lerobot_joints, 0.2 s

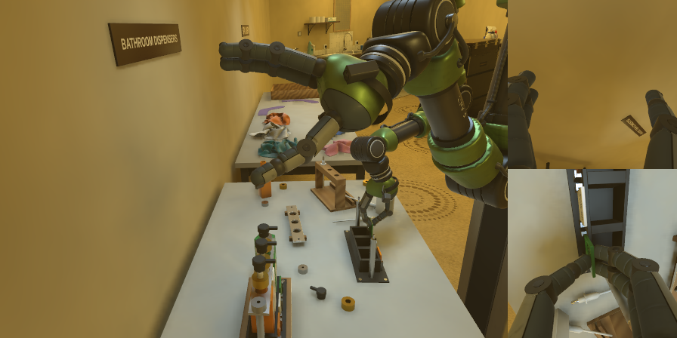R joints -33 -25 106 15 -105 33, 230 -107 82, 20 1 -98, 98 2 20, 0, tips 0 -8 145, 12 8 146, -12 7 146. L joints 35 3 141 -11 -86 -46, 512 495 571, 96 28 -8, -25 64 -73, 126, tips 0 75 145, 12 -74 147, -12 -74 147. Torso joints 838. Base. Camera 465 862 653, 11 -92 -37, -99 -9 -7
{"right_j1.pos": -33.3, "right_j2.pos": -25.1, "right_j3.pos": 106.4, "right_j4.pos": 15.2, "right_j5.pos": -105.2, "right_j6.pos": 32.9, "right_grip.pos": 0, "right_thumb_x.pos": 0.0, "right_thumb_y.pos": -8.3, "right_thumb_z.pos": 144.7, "right_index_x.pos": 11.5, "right_index_y.pos": 8.0, "right_index_z.pos": 145.9, "right_middle_x.pos": -11.5, "right_middle_y.pos": 7.2, "right_middle_z.pos": 146.3, "left_j1.pos": 35.2, "left_j2.pos": 2.5, "left_j3.pos": 141.3, "left_j4.pos": -10.7, "left_j5.pos": -86.5, "left_j6.pos": -46.2, "left_grip.pos": 100, "left_thumb_x.pos": 0.0, "left_thumb_y.pos": 75.2, "left_thumb_z.pos": 145.4, "left_index_x.pos": 11.5, "left_index_y.pos": -74.1, "left_index_z.pos": 146.5, "left_middle_x.pos": -11.5, "left_middle_y.pos": -74.1, "left_middle_z.pos": 146.5, "t1.pos": 838.2, "forward.pos": 0.0, "left.pos": 0.0, "turn_left.pos": 0.0}

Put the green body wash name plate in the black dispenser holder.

{"right_j1.pos": -33.4, "right_j2.pos": -25.0, "right_j3.pos": 105.5, "right_j4.pos": 15.2, "right_j5.pos": -104.4, "right_j6.pos": 32.8, "right_grip.pos": 0, "right_thumb_x.pos": 0.0, "right_thumb_y.pos": 5.5, "right_thumb_z.pos": 137.7, "right_index_x.pos": 11.5, "right_index_y.pos": -2.1, "right_index_z.pos": 141.4, "right_middle_x.pos": -11.5, "right_middle_y.pos": -3.9, "right_middle_z.pos": 141.1, "left_j1.pos": 35.1, "left_j2.pos": 2.6, "left_j3.pos": 141.3, "left_j4.pos": -10.7, "left_j5.pos": -86.6, "left_j6.pos": -46.3, "left_grip.pos": 100, "left_thumb_x.pos": 0.0, "left_thumb_y.pos": 75.2, "left_thumb_z.pos": 145.4, "left_index_x.pos": 11.5, "left_index_y.pos": -74.1, "left_index_z.pos": 146.5, "left_middle_x.pos": -11.5, "left_middle_y.pos": -74.1, "left_middle_z.pos": 146.5, "t1.pos": 838.2, "forward.pos": 0.1, "left.pos": 0.0, "turn_left.pos": 0.0}
